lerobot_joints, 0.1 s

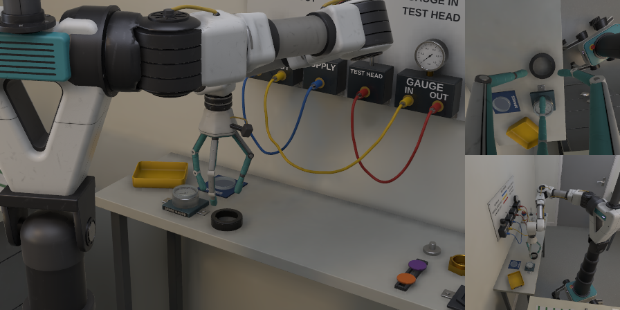R joints 90 52 -116 121 75 -68 -44, 475 -208 72, 0 0 -100, -45 89 0, 76, tips 0 -44 199, 38 22 199, -39 22 199. Torso joints 482. Base. Camera -1067 -453 841, 91 13 -40, 14 -99 0
{"j1.pos": 90.1, "j2.pos": 51.6, "j3.pos": -116.4, "j4.pos": 121.4, "j5.pos": 75.2, "j6.pos": -67.7, "j7.pos": -44.2, "grip.pos": 43, "thumb_x.pos": 0.0, "thumb_y.pos": -44.3, "thumb_z.pos": 198.8, "index_x.pos": 38.2, "index_y.pos": 22.2, "index_z.pos": 199.3, "middle_x.pos": -38.6, "middle_y.pos": 22.3, "middle_z.pos": 199.4, "t1.pos": 482.1, "forward.pos": 0.0, "left.pos": 0.0, "turn_left.pos": 0.0}

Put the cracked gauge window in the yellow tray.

{"j1.pos": 88.7, "j2.pos": 43.6, "j3.pos": -112.9, "j4.pos": 115.7, "j5.pos": 77.8, "j6.pos": -69.1, "j7.pos": -30.3, "grip.pos": 44, "thumb_x.pos": 0.0, "thumb_y.pos": -45.2, "thumb_z.pos": 199.7, "index_x.pos": 38.4, "index_y.pos": 21.8, "index_z.pos": 199.4, "middle_x.pos": -38.8, "middle_y.pos": 22.8, "middle_z.pos": 199.4, "t1.pos": 482.6, "forward.pos": -0.2, "left.pos": 0.2, "turn_left.pos": 0.0}
